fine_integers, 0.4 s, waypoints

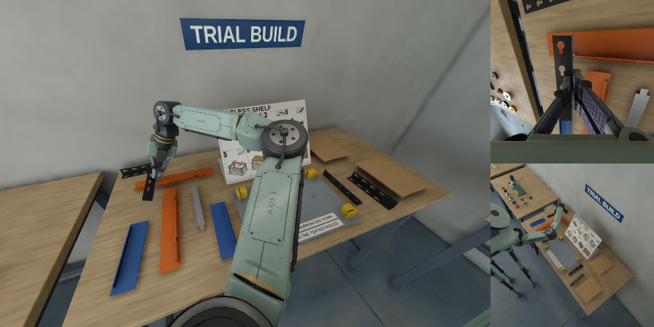R 772 131 91, 1 44 -90, -3 -90 -44, 2. Base. Head -20 39. Camera 237 -29 506, 73 -26 -63, -34 -94 0
77242,13057,9095,-26885,468,-30,155,0,0,0,-3438,6815

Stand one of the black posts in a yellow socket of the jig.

70974,16474,11185,-25078,-4829,1740,32,6,2,-1,-3438,6814
